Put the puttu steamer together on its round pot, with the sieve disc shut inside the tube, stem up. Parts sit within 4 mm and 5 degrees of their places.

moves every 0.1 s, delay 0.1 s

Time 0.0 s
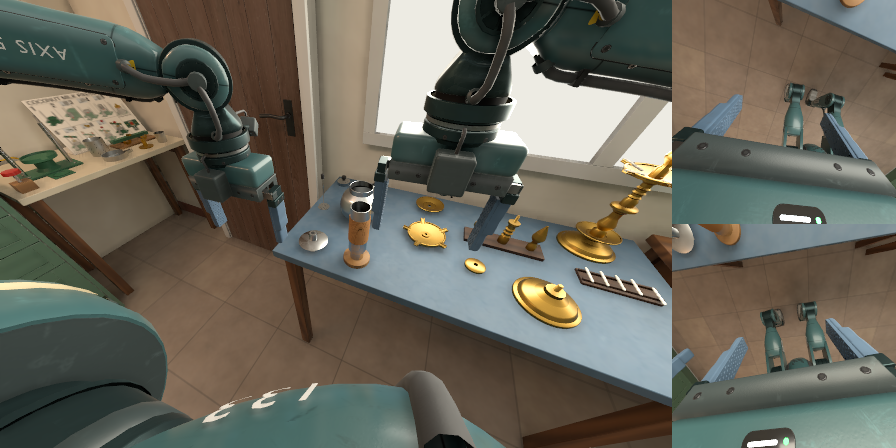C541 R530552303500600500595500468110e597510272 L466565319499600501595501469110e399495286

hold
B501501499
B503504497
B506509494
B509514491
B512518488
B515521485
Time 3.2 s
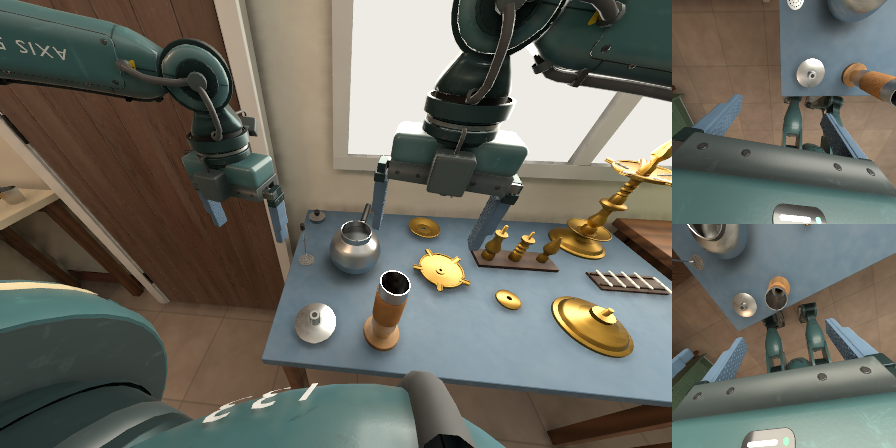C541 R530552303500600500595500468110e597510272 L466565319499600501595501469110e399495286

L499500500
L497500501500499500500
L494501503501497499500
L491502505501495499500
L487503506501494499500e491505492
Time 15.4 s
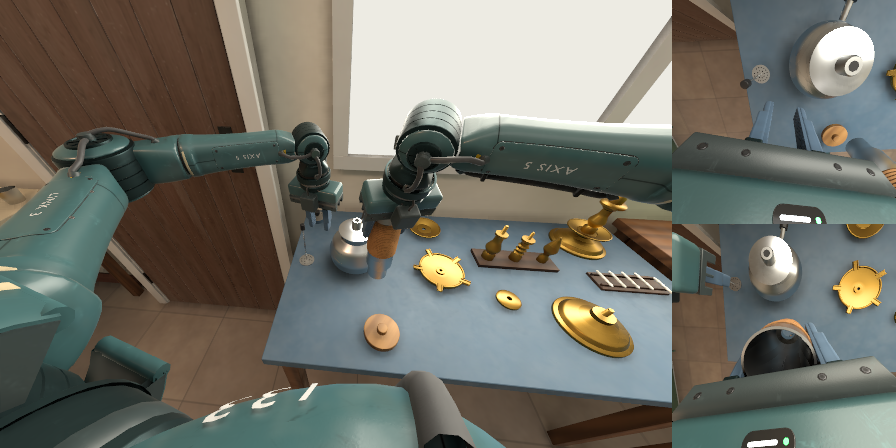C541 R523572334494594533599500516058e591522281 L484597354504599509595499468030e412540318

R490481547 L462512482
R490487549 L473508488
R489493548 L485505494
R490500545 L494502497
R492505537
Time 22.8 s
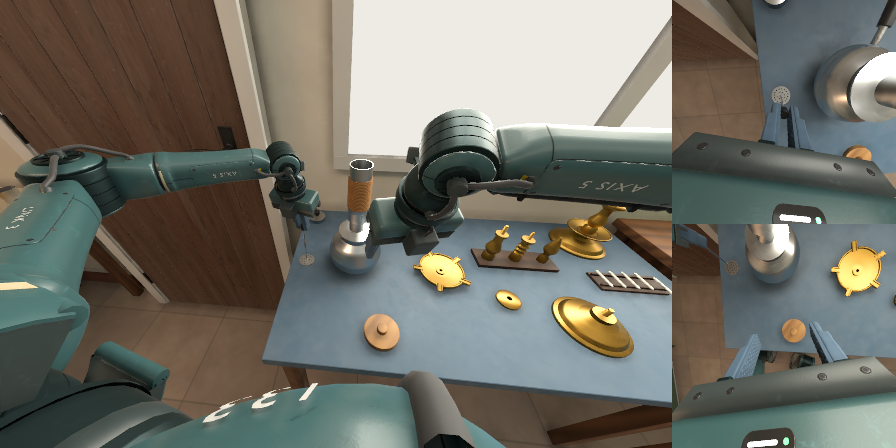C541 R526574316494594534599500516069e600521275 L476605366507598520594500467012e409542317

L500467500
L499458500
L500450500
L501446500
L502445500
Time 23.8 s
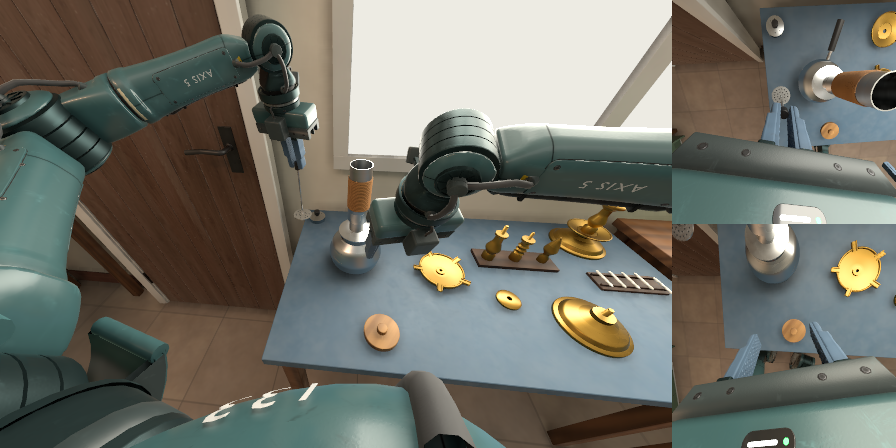C541 R526574316494594534599500516069e600521275 L478553367508598520594499467012e417522317

L512446500500499501500
L515447500e529465497
L520450501e531460492
R500500500 L526453501e537462490
L536464502
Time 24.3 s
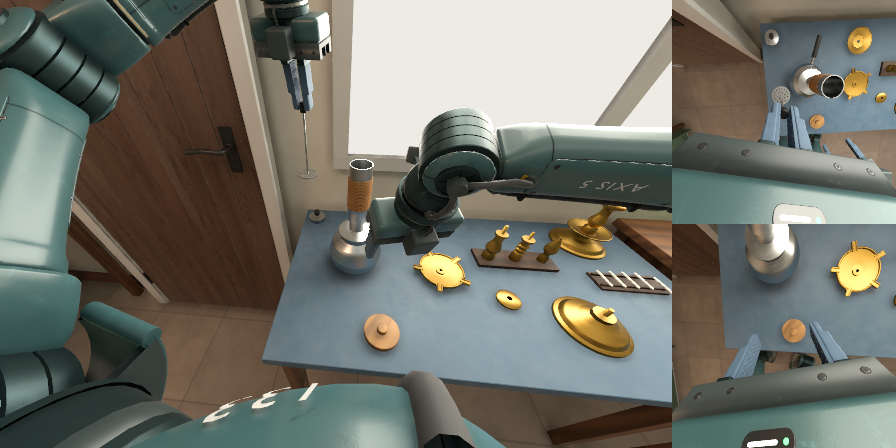C541 R526574316494594534599500516069e600521275 L486524367508598519595499467012e434503315

L544477503
L548494503
L546507502
L534512502
L521510502
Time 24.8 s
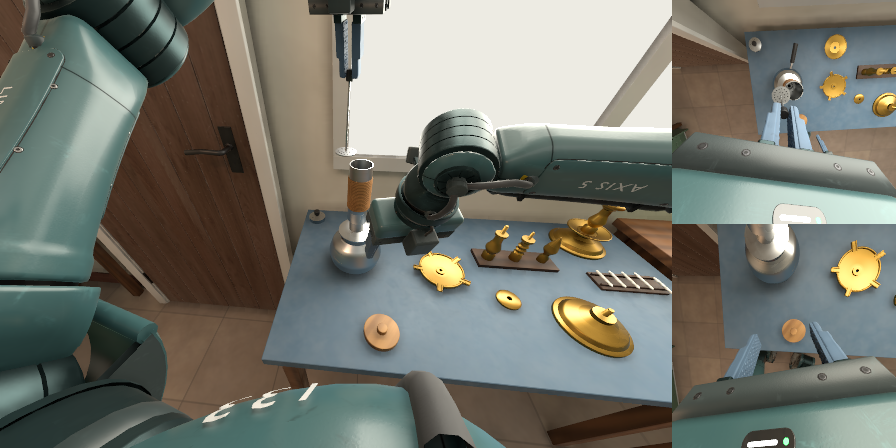C541 R526574316494594534599500516069e600521275 L510518369507598520594500467012e457500315

L509505501
hold
L500500501
hold
L500500500
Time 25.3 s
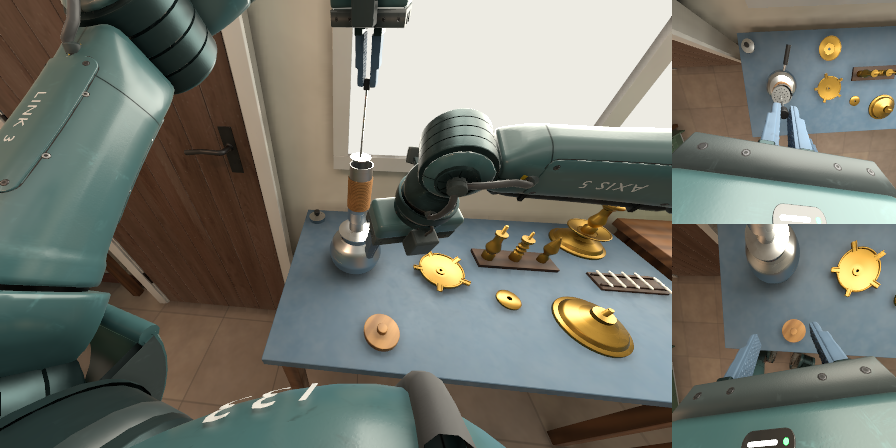C541 R526574316494594534599500516069e600521275 L513520369507598520595499467012e460500315

hold
hold
L502503500500500499500
L503507500
L502509500
L501510500
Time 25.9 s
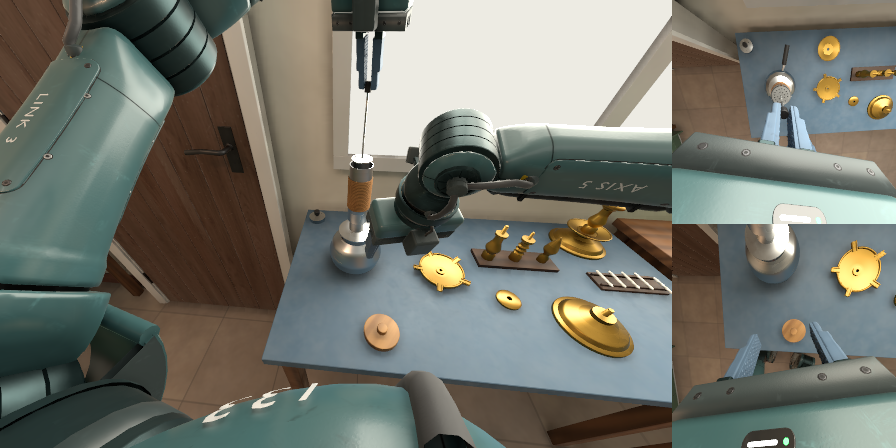C541 R526574316494594534599500516069e600521275 L514522369508598520595499467012e458502316

L500513500
L500518500
L500527500
L500535500
L500540500
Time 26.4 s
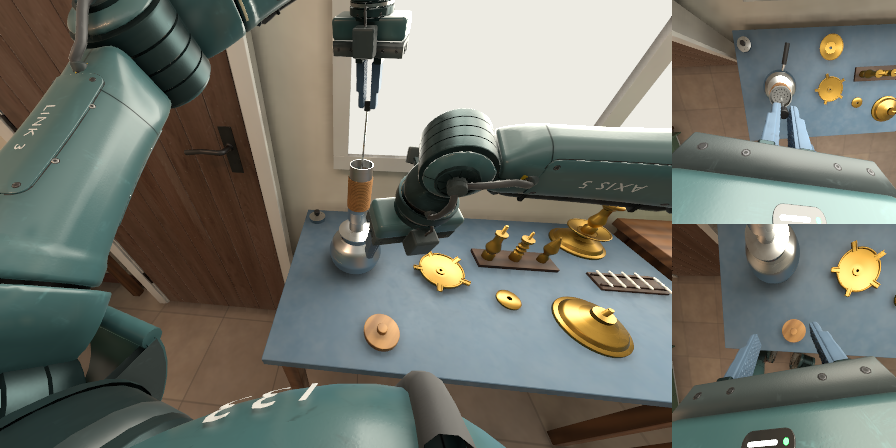C541 R526574316494594534599500516069e600521275 L514533369508598520595499467012e452507319

L500540500
L500541500
L500540500e489514505
L500535500
R500500500 L500527499
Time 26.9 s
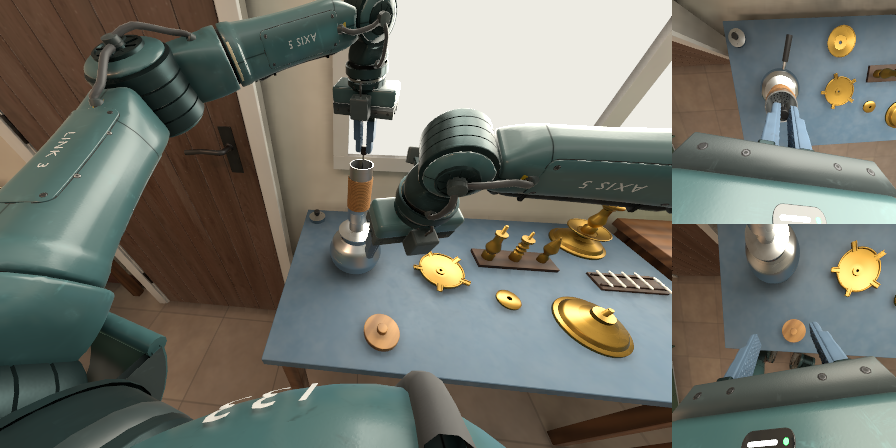C541 R526574316494594534599500516069e600521275 L514554369508598520595499467012e446515323

L500519499
L500512500
L500506500
hold
hold
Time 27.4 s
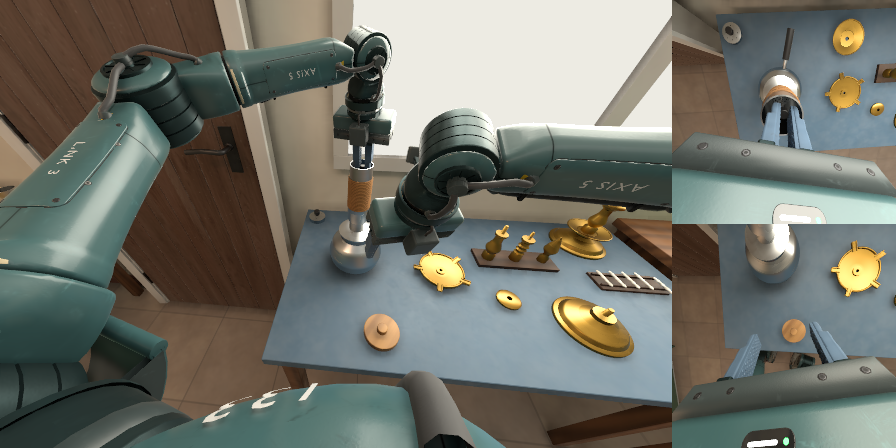C541 R526574316494594534599500516069e600521275 L515562369508598520595499468012e445518324

L500501501499500500510
L500501501499500500504
L500501500500500500500
hold
L500494500
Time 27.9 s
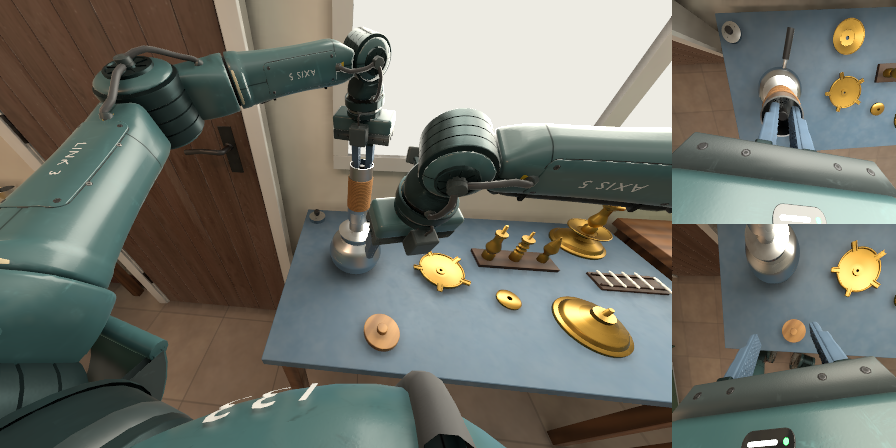C541 R526574316494594534599500516069e600521275 L514562369508598520595499468016e445518324

L500485500
L499477501
L497474504501500500500
L491479514501499499500
L483490528502498499500
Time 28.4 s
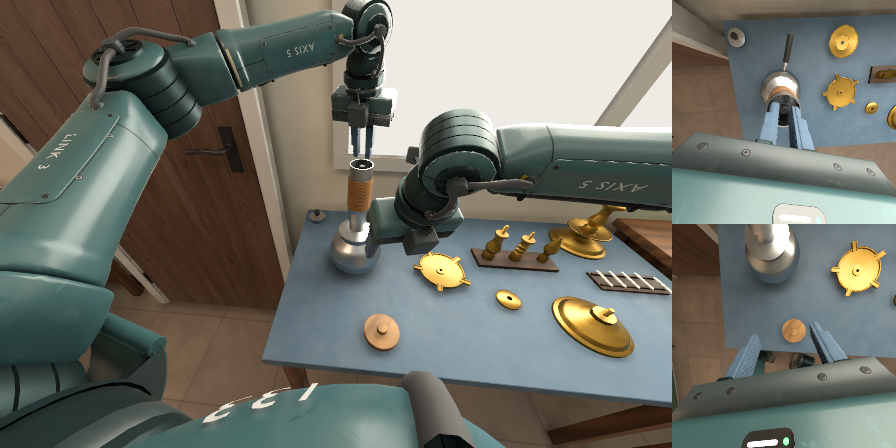C541 R526574316494594534599500516069e600521275 L513552372508597521595499468016e446514323

L477505538503498499522
L475519541503497499500
L477529539503496499500
L478535537505496498500
L480539534506496498500
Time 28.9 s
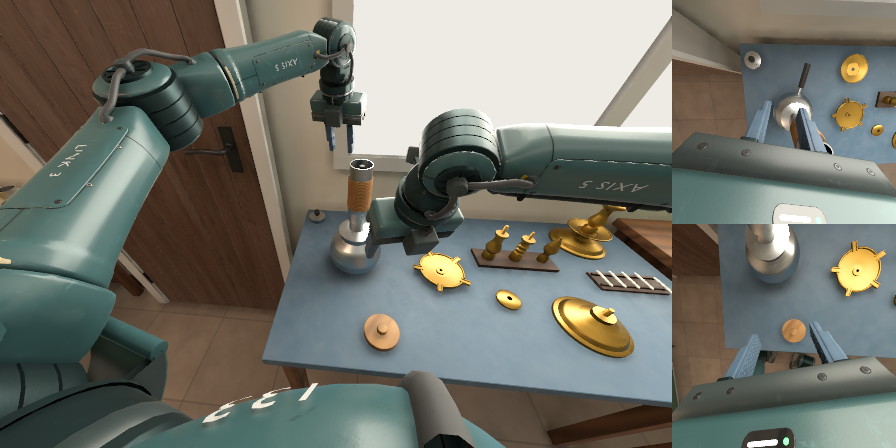C541 R526574316494594534599500516069e600521275 L499562392509596527596499474038e443522325

L481542531506495498500
L483544529506495499500
L484545528506495499500
L485546526506495498500
L486547524506495498500
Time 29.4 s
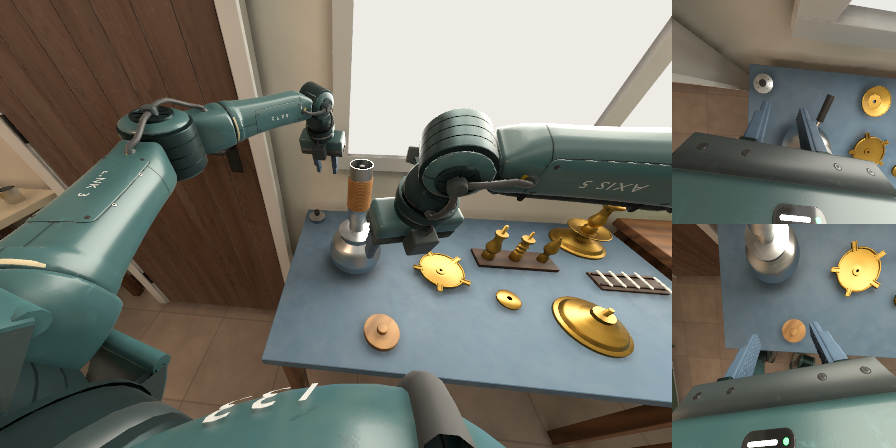C541 R526574316494594534599500516069e600521275 L489586407508592538598499483038e441534327

L488549522505495499500
L490550521504496499500
L490549518504497499500
L492547515504497499500
L495539511
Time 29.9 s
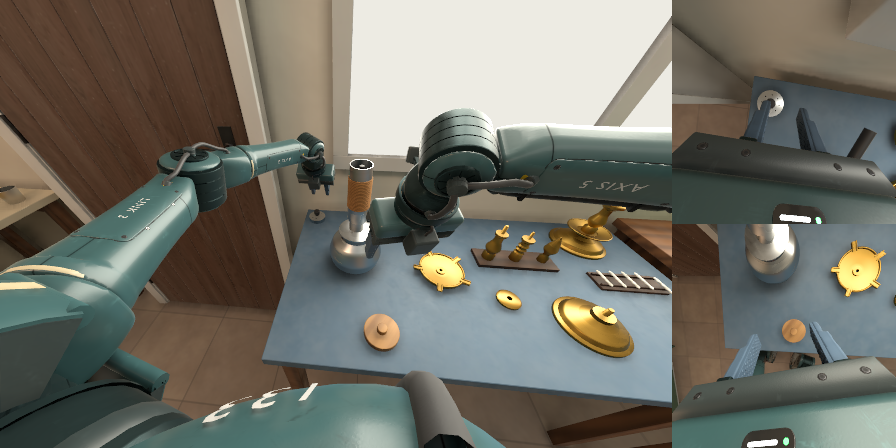C541 R526574316494594534599500516069e600521275 L482613417505589546599499490038e446549327

L498528506501499500500
L500516502501499500500
L500506500
L500501500
hold
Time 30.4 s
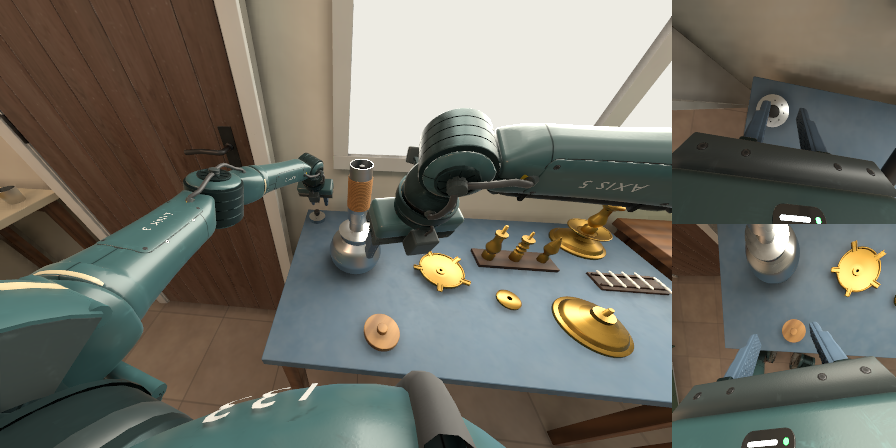C541 R526574316494594534599500516069e600521275 L482621419505588547600499491038e450554327

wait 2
L496506501
L492513502
L492520502
L495523502501500500500
L498519501
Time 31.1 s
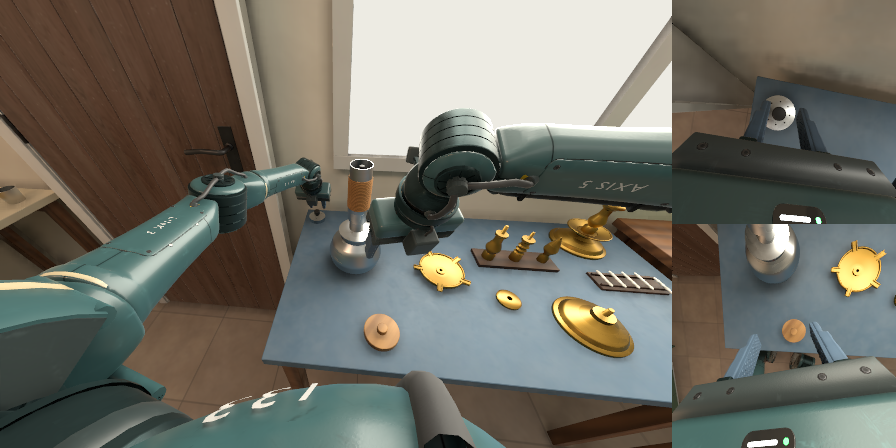C541 R526574316494594534599500516069e600521275 L479628420505588547600500491038e453559326

L499513500
hold
L500502500
hold
L500500500500500500463
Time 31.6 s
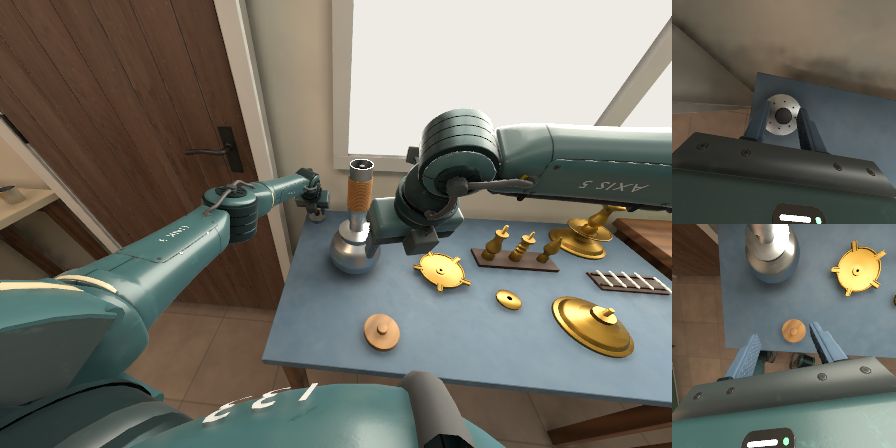C541 R526574316494594534599500516069e600521275 L478632420504588548600500491038e456561325

hold
hold
hold
hold
hold
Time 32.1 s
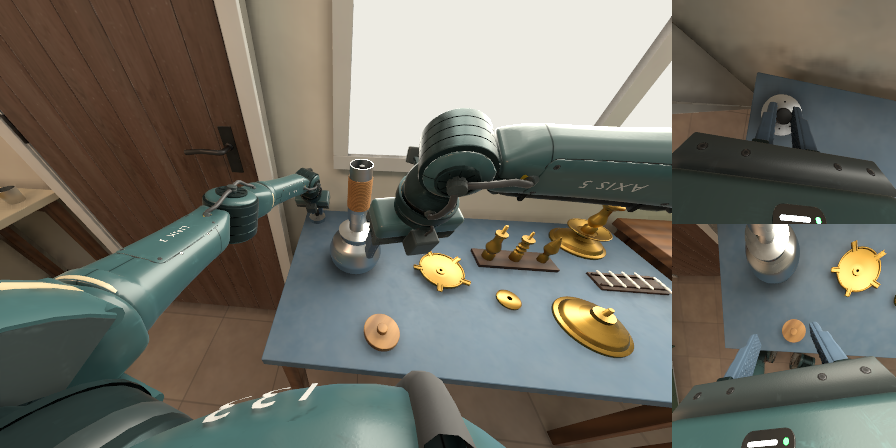C541 R526574316494594534599500516069e600521275 L478632420504588548600500491020e456561325

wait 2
L500491500
L500480500
L501468497
L503458494500501500500
L505451490500502500500
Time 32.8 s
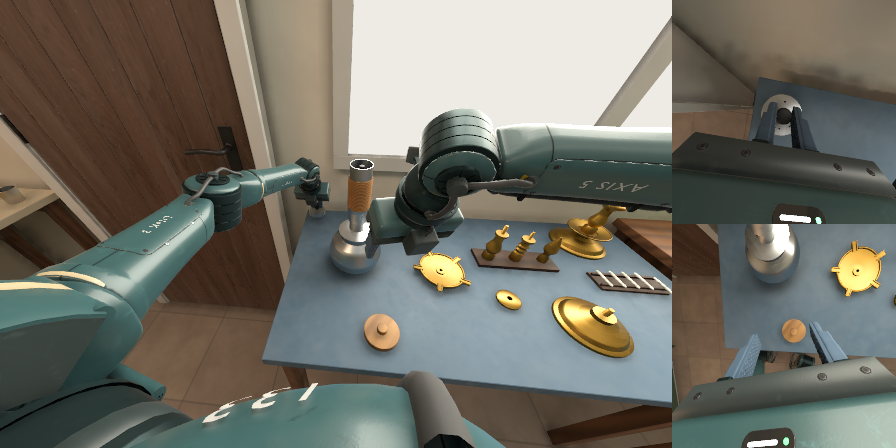C541 R526574316494594534599500516069e600521275 L479620419505588548600500491020e446553327

L507448488499503500500e478465501
L508447487499503500500e482467500
L509447486500503500500
L509449485500503500500
L510448484500504500500
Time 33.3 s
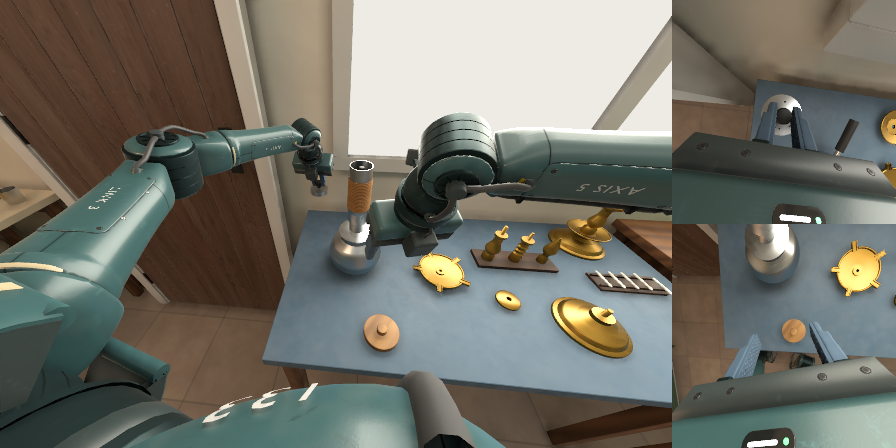C541 R526575316494594534599500516069e600522275 L484592412508588548599499485020e436537326

L512448483499504500500
L513449482499504501500
L513451481500504501500
L514451478500505500500
L516453476500505500500
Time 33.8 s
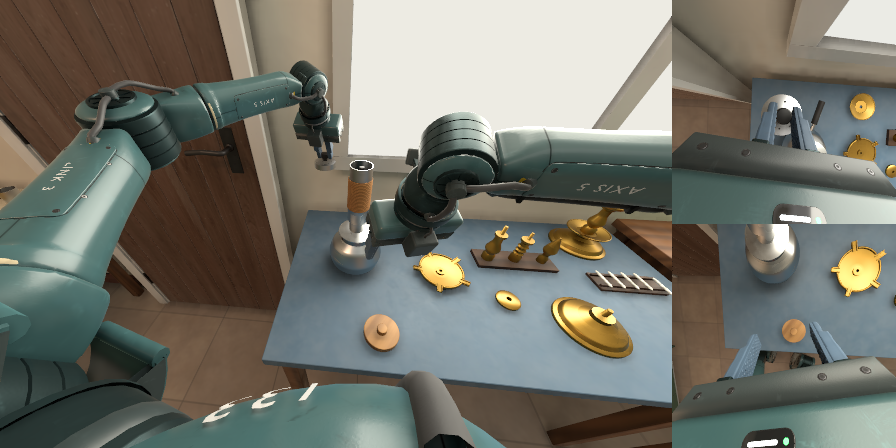C541 R526575316494594534599500516069e600522275 L492564402512588546597499477020e433524324

L518455475500504500500
L520458471500503500500
L521463468500503500500e506478493
L525472463500503500500e507480493
L527483460500503500500
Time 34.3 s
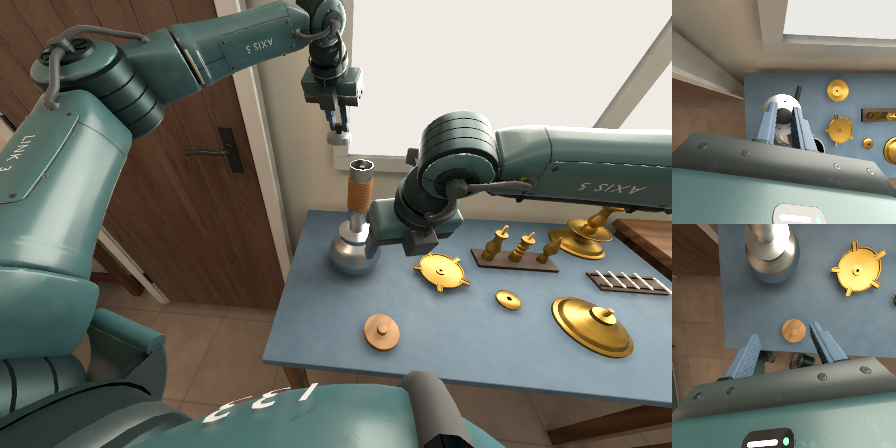C541 R526574316494594534599500516069e600521275 L504542385515588546596499471020e436512320

L527500462500503500500
L523515466499502500500
L516519477499501500500
L509516487
L504509494
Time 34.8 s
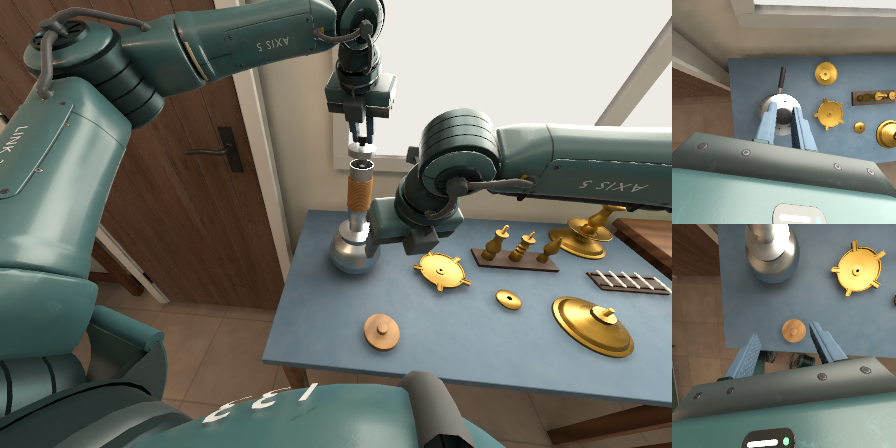C541 R526574316494594534599500516069e600521275 L515547370517588545595499468020e437512320

hold
hold
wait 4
L499501500
L498503501
L498505501
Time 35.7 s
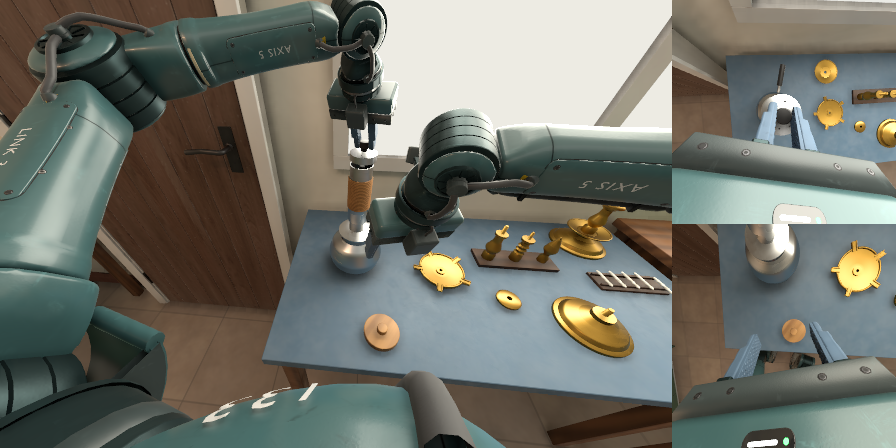C541 R526574316494594534599500516069e600521275 L515548370517588545595498468020e437512321

L499506501
L500506500
L500505500
L500505500
L500505500
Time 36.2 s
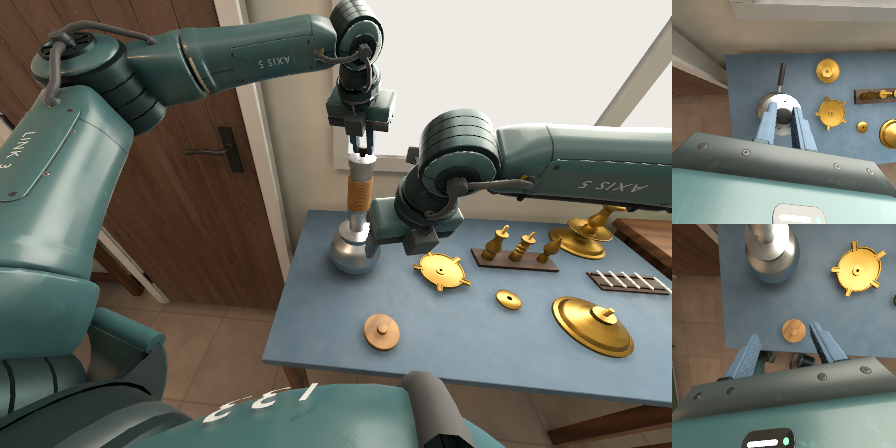C541 R526574316494594534599500516069e600521275 L514551370517588545595498468020e436514321

L500505500
L500506500
L500506500499501500500
L500504500
L500502500
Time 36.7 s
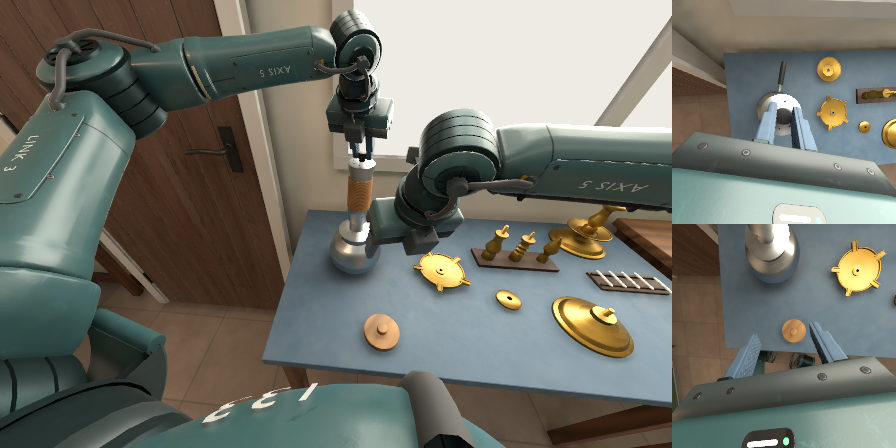C541 R526574316494594534599500516069e600521275 L514554370517588544594498467020e436515321

L500502499500500500500
hold
L500500500500500500500
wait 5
L500500500500500500514
L501500500
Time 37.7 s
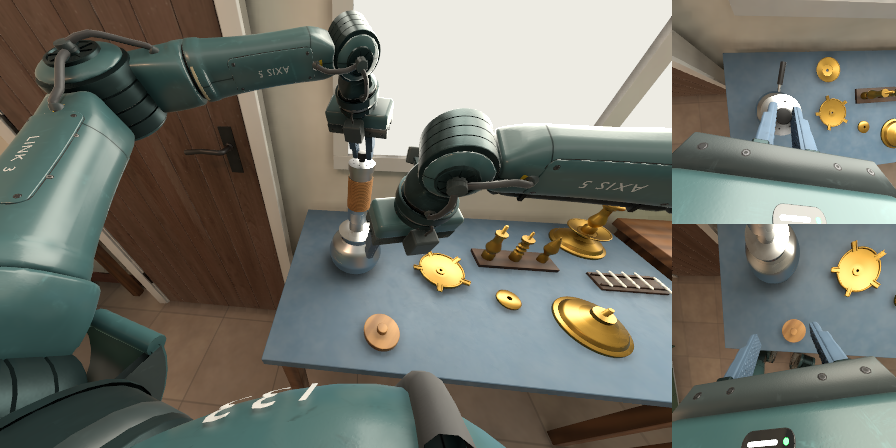C541 R526574316494594534599500516069e600521275 L514554370518588544594498467020e436515321

hold
hold
hold
L500494499
L500484499
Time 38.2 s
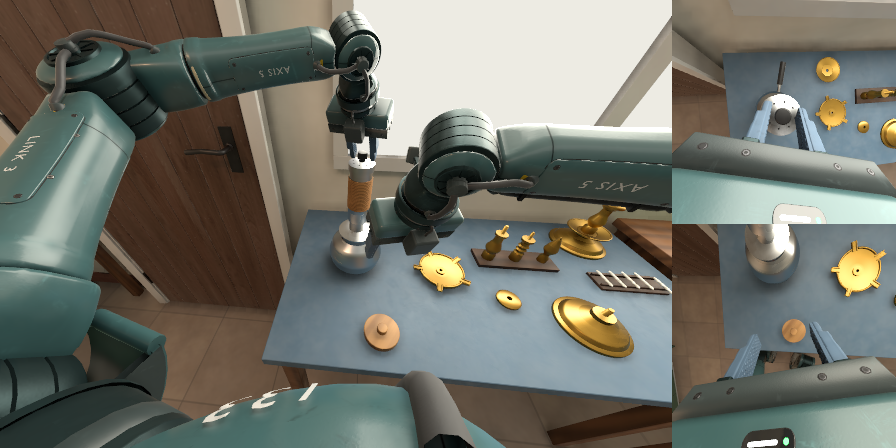C541 R526574316494594534599500516069e600521275 L515554370517588544594498467034e436515321

L497477498
L493476495
L482482487
L470492477500500501536
L460502470
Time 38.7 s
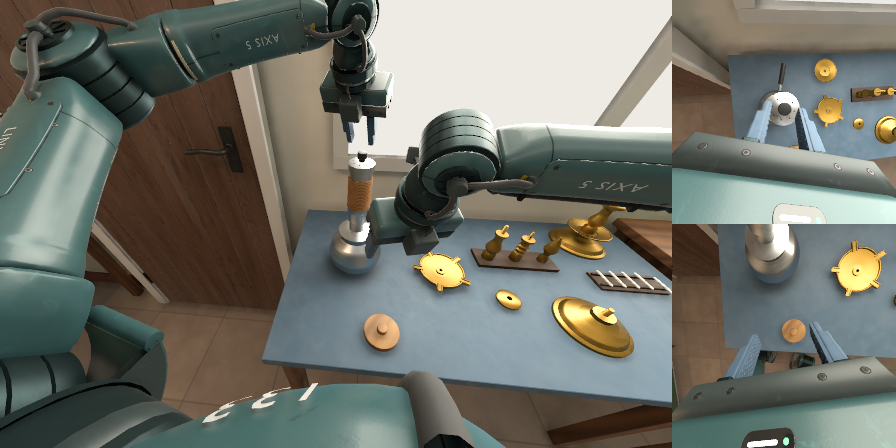C541 R526574316494594534599500516069e600521275 L509543366518588544594498467034e429511318

L457509467
L458513468
L460514469
L469512475e467509483
L478509483
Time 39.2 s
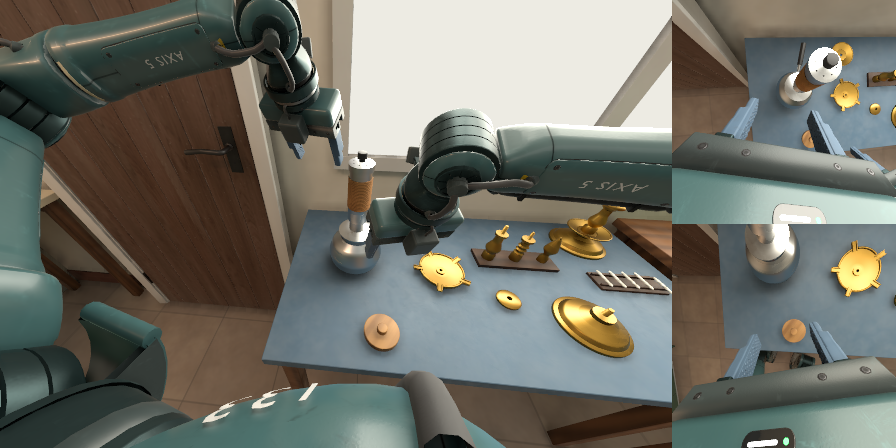C541 R526574316494594534599500516069e600521275 L488548348518588545594498467070e406517309

L489505492
L496502497
hold
hold
hold
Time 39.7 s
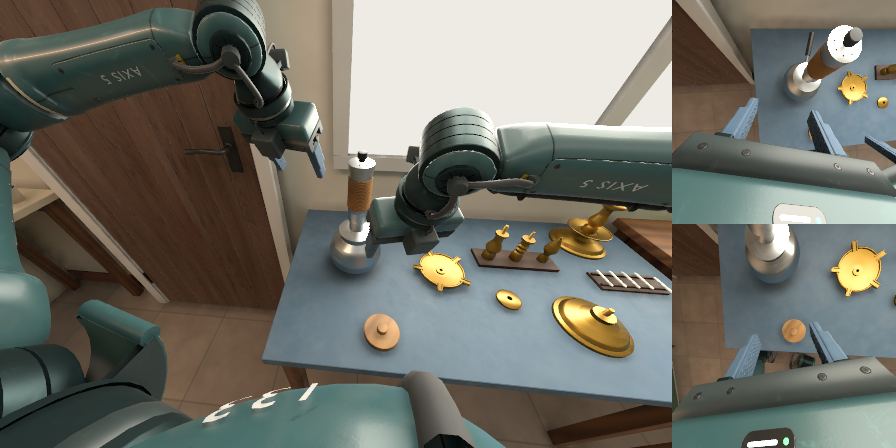C541 R526574316494594534599500516069e600521275 L484550345517588544594498467070e404518308

hold
hold
hold
hold
hold
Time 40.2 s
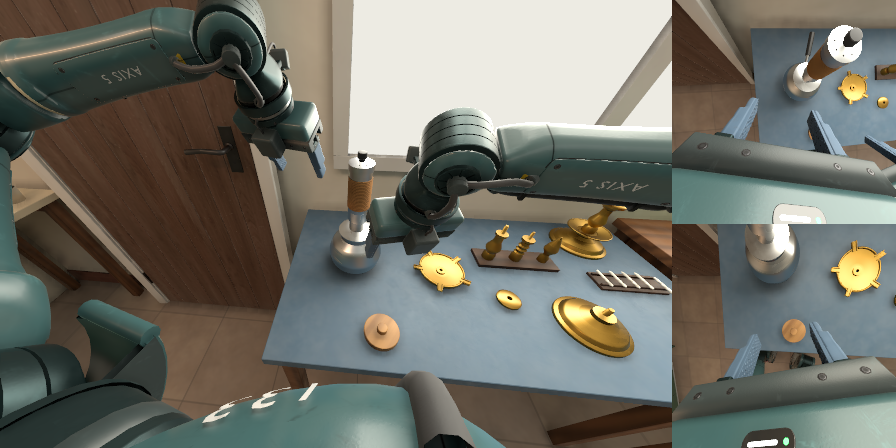C541 R526574316494594534599500516069e600521275 L484550345517588544594498467070e404517308

done
